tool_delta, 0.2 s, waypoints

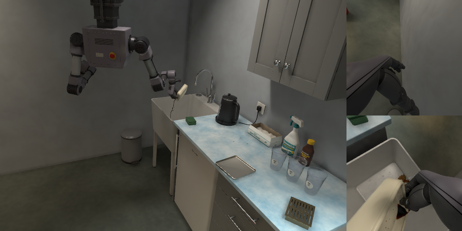R 80 831 2161, 54 74 40, -52 67 -53, 0, tips 14 42 124, 21 55 126, 5 55 125, -11 49 122, -29 50 109. L -805 706 2165, -4 57 82, 73 -54 41, 96, tips 15 12 123, 26 -105 124, 5 -106 125, -16 -106 122, -40 -102 103. Base. Camera 914, 2 43 90, 100 -5 0

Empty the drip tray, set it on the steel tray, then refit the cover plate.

R485514508512526477500t506533481i498478490m500488495r500500500l500500500 L500500500501500500500 B500500500
